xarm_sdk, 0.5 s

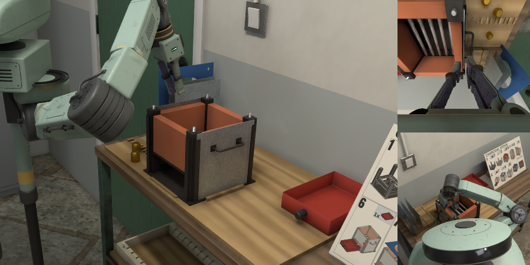R 555 87 237, 27 20 -94, -59 81 0, 12. Base. Camera 584 -1082 600, 3 92 -39, 100 -1 4
arm.set_servo_cartesian([555.1, 86.6, 236.9, 179.8, 19.9, -144.0])
arm.set_gripper_position(85)
base.move(0.0, 0.0, 0.0)

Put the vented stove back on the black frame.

arm.set_servo_cartesian([555.0, 86.7, 243.3, 179.8, 19.9, -144.0])
base.move(1.5, -3.3, 0.2)
